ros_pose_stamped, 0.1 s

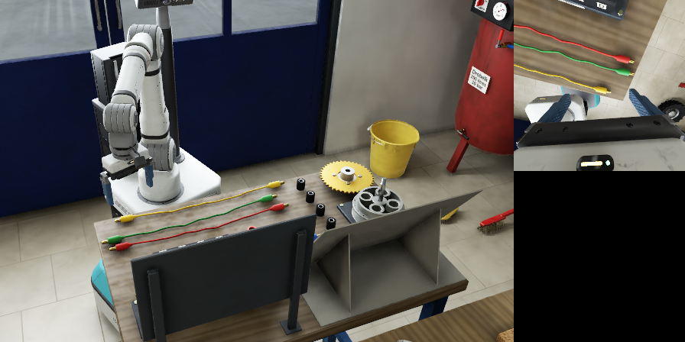R 342 -260 129, 0 0 -100, 1 -100 0, 110. Base. Camera 1393 -790 1030, -59 55 -59, 67 74 3
pose: {position: {x: 0.3416, y: -0.2598, z: 0.1293}, orientation: {x: 1.000, y: 0.003, z: -0.002, w: 0.000}}
gripper: {position: 0.1100}
base: {forward: 0.0000, left: 0.0000, turn_left: 0.000}

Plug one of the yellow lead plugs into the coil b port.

pose: {position: {x: 0.3400, y: -0.2580, z: 0.1238}, orientation: {x: 0.998, y: 0.049, z: -0.029, w: 0.006}}
gripper: {position: 0.0700}
base: {forward: 0.0002, left: 0.0000, turn_left: 0.000}
